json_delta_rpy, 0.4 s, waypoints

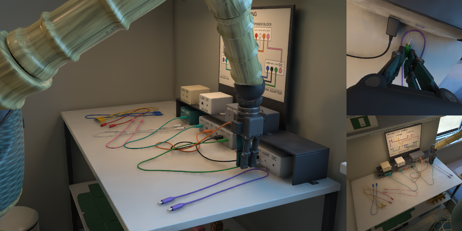R 763 -313 42, 0 0 -100, -20 -98 0, 10. Camera -18 -1038 464, 56 79 -26, 82 -58 -1

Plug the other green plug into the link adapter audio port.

{"arm": {"position": {"x": 17.1, "y": -4.1, "z": 2.7}, "rotation": {"roll": -0.3, "pitch": -0.4, "yaw": -0.5}, "grip": 0.00}}
